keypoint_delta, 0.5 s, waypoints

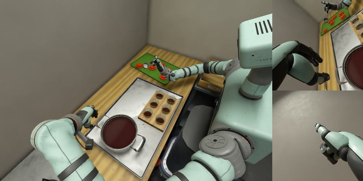R 73 525 674, -90 -20 -39, -17 -65 74, 0, tips 54 80 67, 19 38 47, 4 37 44. L -179 464 244, -1 98 18, -18 17 -97, 27, tips 12 -19 105, 17 -58 105, 4 -59 105. Base. Camera 772, -1 76 65, 100 2 0

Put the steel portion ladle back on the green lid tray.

R478491550480476581491482586t500500500i500502500m500502500 L500500500501499504499501495t500500500i499500500m500500500 B500500500
